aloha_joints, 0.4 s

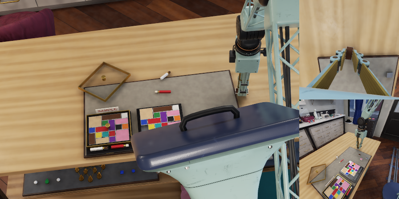R joints 3 47 107 0 26 -84, 786 -41 852, 0 0 -100, -99 17 0, 25. Torso joints 155. Base. Camera -291 300 2301, 60 1 -80, -9 -99 -8
[0.055, 0.823, 1.860, 0.001, 0.454, -1.459, 0.14, 0.155, 0.000, 0.000, 0.000]

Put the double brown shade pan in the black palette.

[-0.072, 0.775, 1.931, 0.003, 0.433, -1.731, 0.12, 0.155, 0.000, 0.000, 0.000]
